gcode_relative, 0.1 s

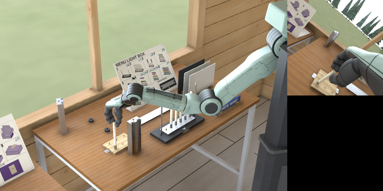R 316 693 181, 5 3 -100, 86 51 6, 21, tips 20 36 149, 31 77 150, 8 76 150, -14 49 79. Base. Camera -1341 904 1344, 84 -18 -52, -21 -98 -1

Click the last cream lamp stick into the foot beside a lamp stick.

G91 G1 X-0.3 Y-0.2 Z-3.4 A0.0 B0.0 C0.0 S11.7
M100 (thumb) 0.1 1.2 0.0
M100 (index) 0.0 -1.1 0.0
M100 (middle) 0.0 -1.4 0.0
